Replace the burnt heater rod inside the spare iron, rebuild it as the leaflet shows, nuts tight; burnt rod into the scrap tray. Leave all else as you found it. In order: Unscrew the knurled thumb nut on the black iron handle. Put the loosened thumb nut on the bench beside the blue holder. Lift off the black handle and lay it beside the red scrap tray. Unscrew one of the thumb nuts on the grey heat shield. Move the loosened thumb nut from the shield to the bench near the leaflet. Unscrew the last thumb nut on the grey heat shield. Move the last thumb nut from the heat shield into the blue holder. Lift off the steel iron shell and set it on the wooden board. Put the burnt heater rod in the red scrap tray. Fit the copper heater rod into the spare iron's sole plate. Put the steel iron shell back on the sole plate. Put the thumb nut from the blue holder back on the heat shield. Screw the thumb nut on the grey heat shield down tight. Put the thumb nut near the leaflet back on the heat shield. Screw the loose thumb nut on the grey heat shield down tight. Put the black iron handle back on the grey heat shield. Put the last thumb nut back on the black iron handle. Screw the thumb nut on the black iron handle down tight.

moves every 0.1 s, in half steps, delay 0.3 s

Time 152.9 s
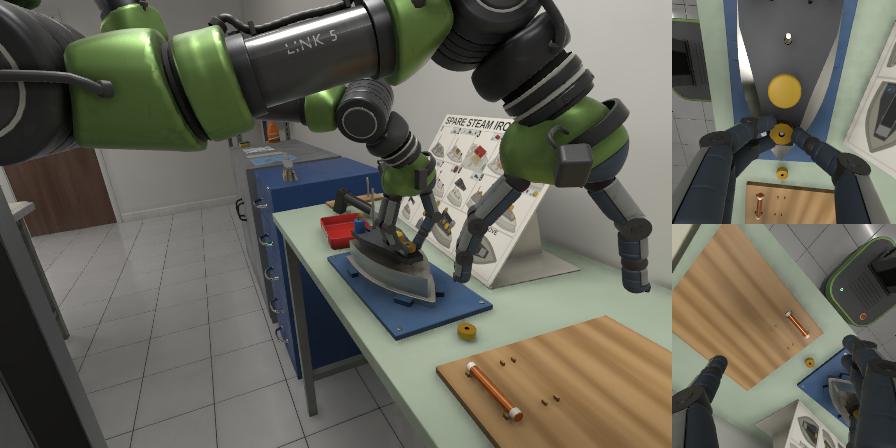C520 R544542324500600500406500534126t500428645i512571647m488571646e442494316 L526562389499600500594501535014t500515644i512483646m488485646e428487408

L497496502499442498500
L495496503500442500500
L495496503500442500500
L497498502502442499500
L497496502502452499500
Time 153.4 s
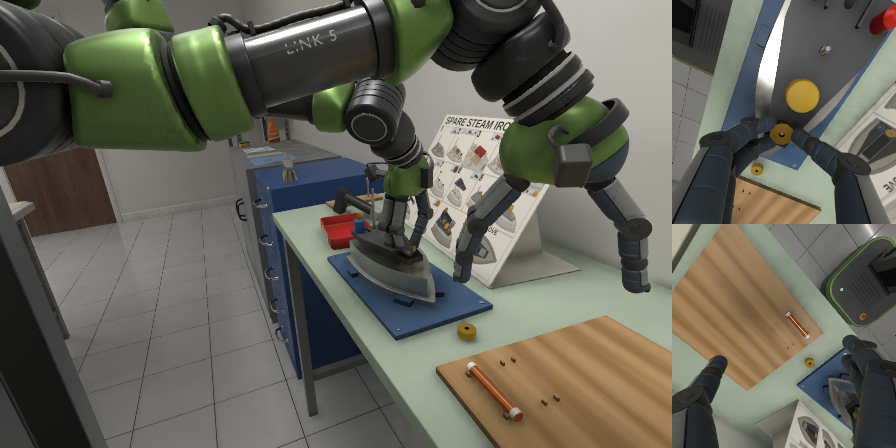C520 R544542324500600500406500534126t500428645i512571647m488571646e442494316 L525562389500600500573500568014t500515644i512483646m488485646e433485405

L497496502502468499500
hold
hold
hold
hold
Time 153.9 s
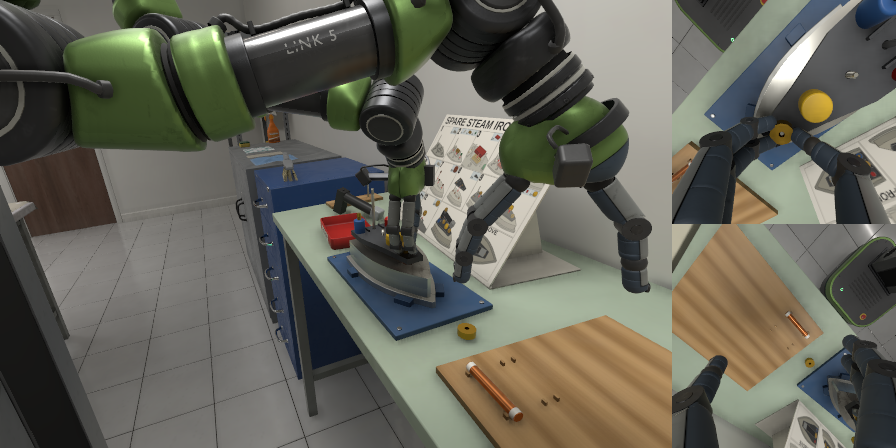C520 R544542324500600500406500534126t500428645i512571647m488571646e442494316 L525562390500600500544500590014t500515644i512484646m488485646e439481402

hold
Lt500475487i500522490m500521491
L497494502t500491497i500508498m500507498
Lt500501500i500499500m500499500
L496490500t500502500i500498500m500498500
L495480499t500503499i500498499m500497499
L494470497t500503499i500497499m500497499
L494474497t500505500i500497500m500495500
